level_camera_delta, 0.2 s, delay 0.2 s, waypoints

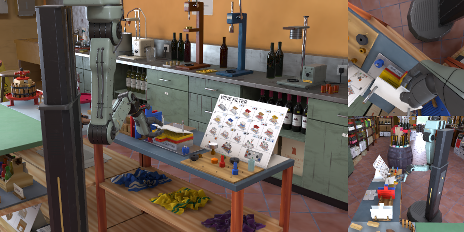R -76 653 2138, 71 25 66, -19 97 -16, 10, tips 19 41 148, 31 71 150, 8 70 149, -13 51 67. Base. Camera 763, 0 27 96, 100 1 0

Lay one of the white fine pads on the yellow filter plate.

R496500496501500498502t500500500i500500500m500504501r500500500 B500500501
